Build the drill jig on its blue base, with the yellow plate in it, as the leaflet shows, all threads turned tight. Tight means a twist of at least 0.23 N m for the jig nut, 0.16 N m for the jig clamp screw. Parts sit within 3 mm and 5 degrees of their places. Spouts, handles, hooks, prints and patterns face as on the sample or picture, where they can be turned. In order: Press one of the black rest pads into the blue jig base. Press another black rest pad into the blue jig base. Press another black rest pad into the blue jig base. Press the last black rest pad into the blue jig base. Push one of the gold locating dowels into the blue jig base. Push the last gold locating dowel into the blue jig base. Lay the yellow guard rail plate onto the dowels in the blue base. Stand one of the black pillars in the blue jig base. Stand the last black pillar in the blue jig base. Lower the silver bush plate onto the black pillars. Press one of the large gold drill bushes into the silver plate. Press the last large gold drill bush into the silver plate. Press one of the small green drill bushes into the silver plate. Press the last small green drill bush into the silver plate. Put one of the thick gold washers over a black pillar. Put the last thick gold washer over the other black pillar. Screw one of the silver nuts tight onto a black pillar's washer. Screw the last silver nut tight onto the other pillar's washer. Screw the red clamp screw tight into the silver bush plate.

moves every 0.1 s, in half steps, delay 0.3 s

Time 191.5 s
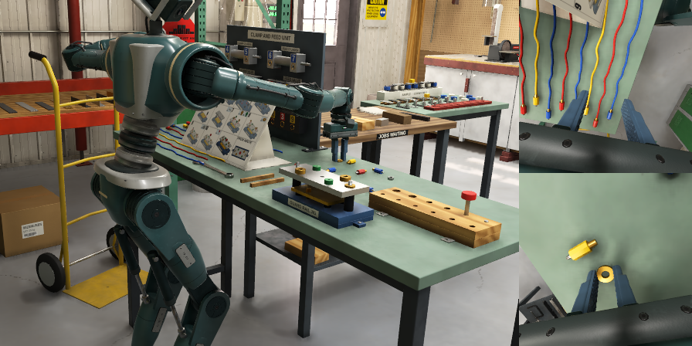C516 R571621731501600499411501455023e536562664 L407581791500600500419500442050e336547782

R467456418
R460466406
R458470402499500503500
R458472401
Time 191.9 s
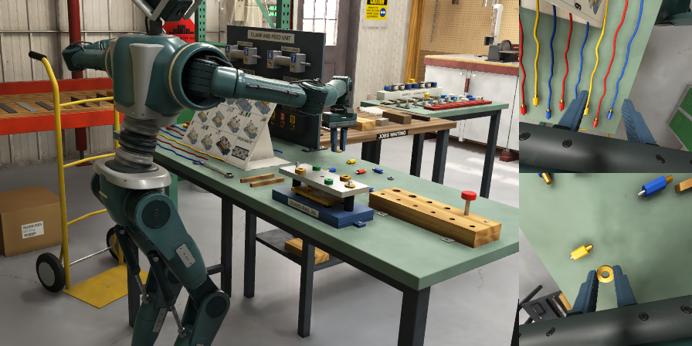C516 R568611725502600499411501455023e539558655 L407581791500600500419500442050e336547782

R459472400
R459472400
R458472402
R458472401
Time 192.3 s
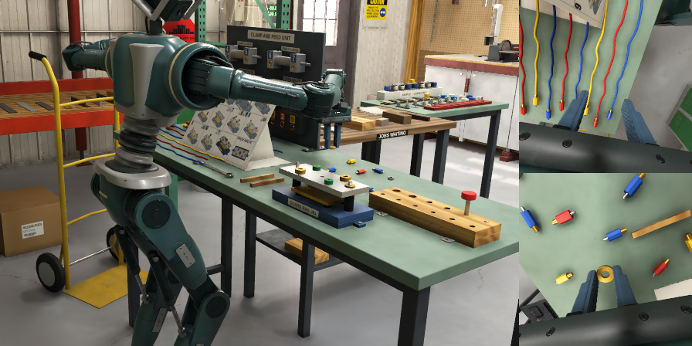C516 R560604705502600499411501455023e540557632 L407581791500600500419500442050e336547782

R459472400
R460472402
R459472400
R459470400
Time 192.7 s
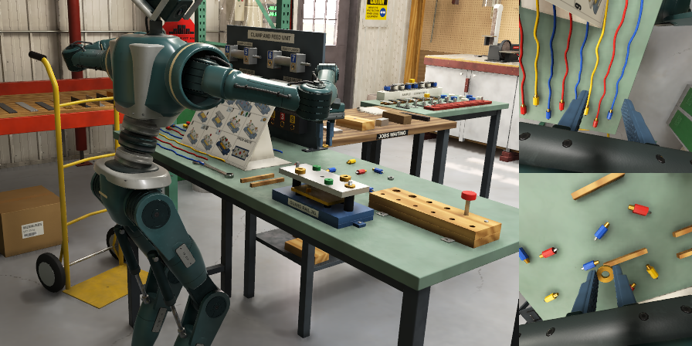C516 R551598684502600499411501455023e535553611 L407581791500600500419500442050e336547782

R459470400
R459470400
R458472402501500502500
R460474402e397470427
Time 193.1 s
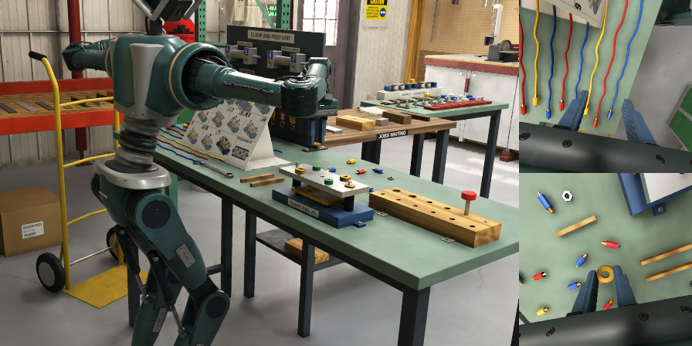C516 R543592663502600499411501455023e524548592 L407581791500600500419500442050e336547782

R461480404e390476436
R467502418e402482453
R473524437
R488532466
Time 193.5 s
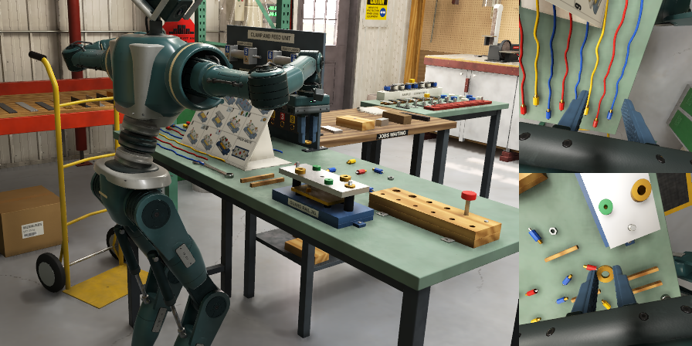C516 R535586643502600499411501455023e505541574 L407581791500600500419500442050e336547782

R496528486
R499516498
R500506500
hold
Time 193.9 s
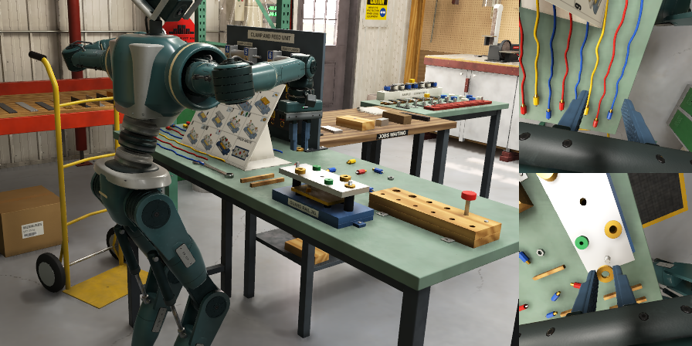C516 R529590629501600500411501455023e488537567 L407581791500600500419500442050e336547782

hold
hold
R500506500
R499514498
R499522494499500503500
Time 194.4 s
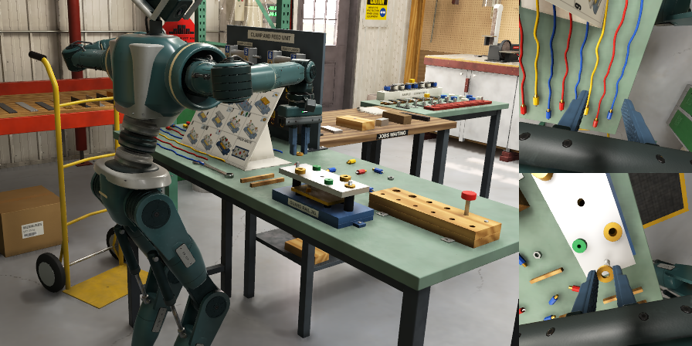C516 R529592629501600499411501455023e487537567 L407581791500600500419500442050e336547782

R499526494
R498522496
R499518498
R500516500
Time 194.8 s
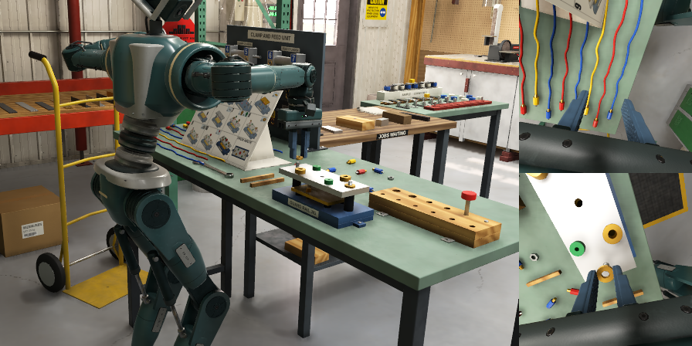C516 R529595628500600499411500455023e487537567 L407581791500600500419500442050e336547782

R500516500
R500516500
R499514498
hold
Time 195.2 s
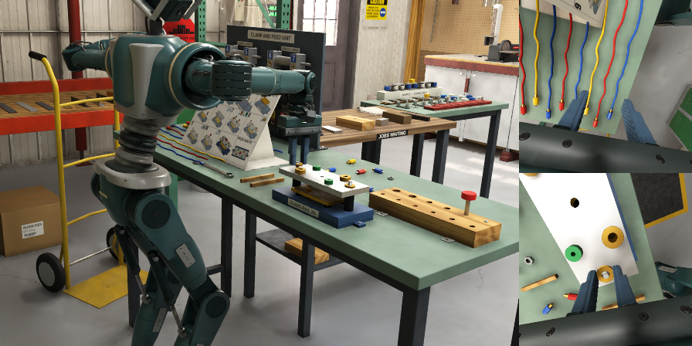C516 R529599628500600499411500455023e487536567 L407581791500600500419500442050e336547782

hold
hold
R500508500501500502510
hold
hold
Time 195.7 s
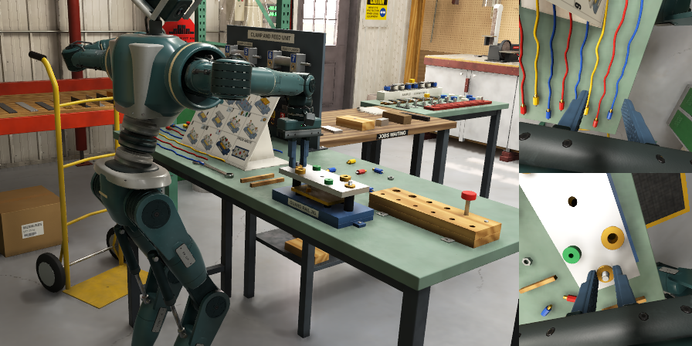C516 R529600628501600499411500455023e487536567 L407581791500600500419500442050e336547782

hold
R502502499
R502496499
R502490499
R500484500
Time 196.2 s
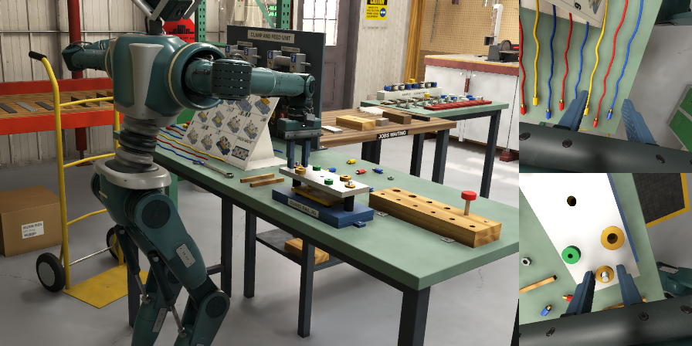C516 R529601628500600500411500455033e487536567 L407581791500600500419500442050e336547782

R498486501500478500500e497504499
R498494501498438501500e498508496
R500500500498410501500
R502500499501400502500
